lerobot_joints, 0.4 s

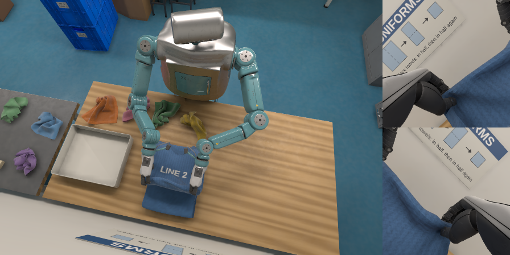R joints 54 11 -37 86 -5 -64 41, 700 -114 954, 48 -1 -88, 88 -1 48, 3, tips 9 40 123, 22 55 125, 6 60 127. L joints 78 26 -76 86 11 -62 72, 701 111 955, 48 0 -88, -88 1 -48, 3, tips 22 -38 123, 22 -58 126, 6 -55 125. Torso joints 270. Base. Camera 786 126 1982, -36 -8 -93, -19 98 -1
{"right_j1.pos": 54.3, "right_j2.pos": 11.3, "right_j3.pos": -37.4, "right_j4.pos": 86.3, "right_j5.pos": -4.6, "right_j6.pos": -63.9, "right_j7.pos": 40.7, "right_grip.pos": 3, "right_thumb_x.pos": 9.3, "right_thumb_y.pos": 39.5, "right_thumb_z.pos": 122.7, "right_index_x.pos": 22.1, "right_index_y.pos": 54.7, "right_index_z.pos": 125.0, "right_middle_x.pos": 5.6, "right_middle_y.pos": 60.3, "right_middle_z.pos": 126.6, "left_j1.pos": 78.0, "left_j2.pos": 25.7, "left_j3.pos": -76.2, "left_j4.pos": 85.7, "left_j5.pos": 10.6, "left_j6.pos": -61.7, "left_j7.pos": 72.1, "left_grip.pos": 3, "left_thumb_x.pos": 21.7, "left_thumb_y.pos": -38.4, "left_thumb_z.pos": 123.2, "left_index_x.pos": 21.8, "left_index_y.pos": -57.9, "left_index_z.pos": 126.2, "left_middle_x.pos": 6.2, "left_middle_y.pos": -54.8, "left_middle_z.pos": 125.0, "t1.pos": 270.2, "forward.pos": 0.0, "left.pos": 0.0, "turn_left.pos": 0.0}

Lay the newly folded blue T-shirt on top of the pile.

{"right_j1.pos": 56.5, "right_j2.pos": 8.7, "right_j3.pos": -37.6, "right_j4.pos": 73.9, "right_j5.pos": -6.0, "right_j6.pos": -54.6, "right_j7.pos": 41.8, "right_grip.pos": 0, "right_thumb_x.pos": 20.4, "right_thumb_y.pos": 76.5, "right_thumb_z.pos": 101.7, "right_index_x.pos": 18.7, "right_index_y.pos": 29.2, "right_index_z.pos": 110.8, "right_middle_x.pos": 5.0, "right_middle_y.pos": 42.1, "right_middle_z.pos": 117.4, "left_j1.pos": 77.0, "left_j2.pos": 21.0, "left_j3.pos": -76.8, "left_j4.pos": 73.1, "left_j5.pos": 8.8, "left_j6.pos": -53.2, "left_j7.pos": 72.1, "left_grip.pos": 0, "left_thumb_x.pos": 20.7, "left_thumb_y.pos": -75.2, "left_thumb_z.pos": 102.1, "left_index_x.pos": 18.5, "left_index_y.pos": -28.0, "left_index_z.pos": 110.5, "left_middle_x.pos": 4.4, "left_middle_y.pos": -42.6, "left_middle_z.pos": 117.7, "t1.pos": 269.9, "forward.pos": 0.0, "left.pos": 0.0, "turn_left.pos": 0.0}
